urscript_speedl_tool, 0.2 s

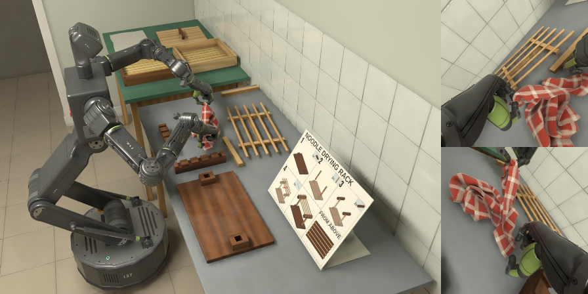R -100 1135 1598, 2 100 3, 65 -4 76, 20, tips 16 23 107, 17 72 108, 6 44 74, -10 41 64, -22 39 58. L -111 1044 1792, 2 100 1, -100 2 -6, 0, tips 18 -37 106, 19 -51 108, 6 -45 63, -10 -43 56, -22 -42 51. Base. Camera 1166, -2 59 81, 100 3 0

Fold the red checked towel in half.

speedl(in_tool([0.012, -0.010, 0.036, 0.00, 0.00, 0.00]), a=5) # right
rq_move(198) # right
set_thumb([0.000, 0.000, 0.000]) # right
set_index([-0.004, -0.005, 0.001]) # right
set_middle([0.000, 0.000, 0.000]) # right
set_ring([0.000, 0.000, 0.005]) # right
set_little([0.004, -0.002, 0.007]) # right
speedl(in_tool([0.000, 0.000, 0.000, 0.00, 0.00, 0.00]), a=5) # left
rq_move(255) # left
set_thumb([0.000, 0.000, 0.000]) # left
set_index([0.000, 0.000, 0.000]) # left
set_middle([0.000, 0.000, 0.000]) # left
set_ring([0.000, 0.000, 0.000]) # left
set_little([0.000, 0.000, 0.000]) # left
set_base([0.000, 0.000, 0.00])
